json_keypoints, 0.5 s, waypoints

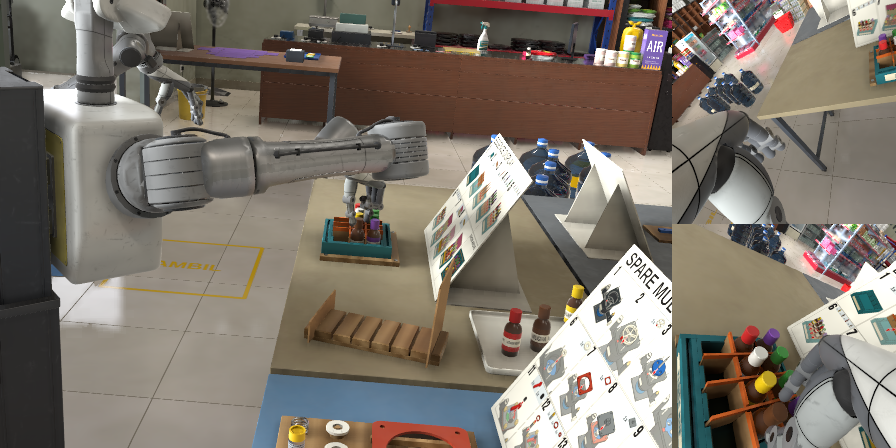R 693 30 95, -1 0 -100, 100 10 -1, 16, tips 15 28 134, 16 74 136, 7 46 77, -11 44 70. L 453 500 246, 0 0 -100, -100 0 0, 104, tips 9 10 133, 25 -112 135, 7 -113 135, -11 -113 131. Base. Camera -430 -1271 655, 60 74 -32, 79 -61 7
{"right": {"points": [693.5, 29.4, 215.1, 674.5, 27.7, 95.3, 710.8, 31.3, 95.0], "thumb": [14.8, 27.5, 133.9], "index": [16.2, 74.4, 135.6], "middle": [7.1, 45.9, 77.3], "ring": [-10.6, 44.2, 69.6]}, "left": {"points": [453.8, 500.2, 366.4, 391.6, 500.0, 246.6, 515.3, 500.0, 246.3], "thumb": [8.8, 9.9, 133.1], "index": [24.9, -112.5, 134.8], "middle": [6.5, -112.6, 135.3], "ring": [-11.3, -113.2, 131.3]}, "base": [0.0, 0.0, 0.000]}

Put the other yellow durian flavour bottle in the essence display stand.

{"right": {"points": [647.9, -36.6, 262.8, 630.2, -38.3, 142.8, 666.2, -34.8, 142.9], "thumb": [14.4, 27.3, 133.9], "index": [16.1, 74.0, 135.5], "middle": [7.0, 47.1, 79.4], "ring": [-10.6, 43.2, 71.0]}, "left": {"points": [453.6, 500.0, 366.6, 391.4, 499.8, 246.7, 515.1, 499.8, 246.4]}, "base": [-0.1, -0.4, 0.000]}
